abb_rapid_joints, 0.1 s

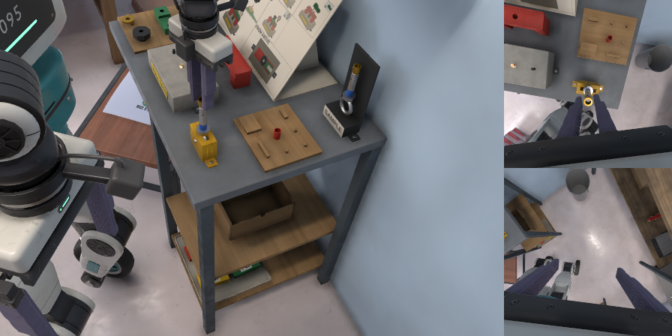R joints -15 137 28 112 -46 79 -145, 376 -285 334, 0 0 -100, 0 -100 0, 128. L joints 117 53 -121 129 -82 73 129, 348 213 157, 0 0 -100, 85 -52 0, 26. Torso joints 371. Base. Camera 599 -476 831, -12 62 -77, 96 26 6
T_ROB_R: MoveAbsJ [-14.7,137.1,27.5,112.1,-45.6,78.9,-144.5], vmax, fine, tool0;
T_ROB_R: g_MoveTo 128.0;
T_ROB_L: MoveAbsJ [117.4,52.9,-121.0,129.0,-82.5,73.4,129.1], vmax, fine, tool0;
T_ROB_L: g_MoveTo 25.7;
Set_torso [370.6];
Set_base [0.0,0.0,0.0];

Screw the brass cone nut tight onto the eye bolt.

T_ROB_R: MoveAbsJ [-14.7,137.1,27.5,112.2,-45.7,78.8,-144.5], vmax, fine, tool0;
T_ROB_L: MoveAbsJ [118.4,52.5,-122.3,129.0,-82.2,72.6,154.1], vmax, fine, tool0;
Set_base [-0.2,-0.1,0.0];
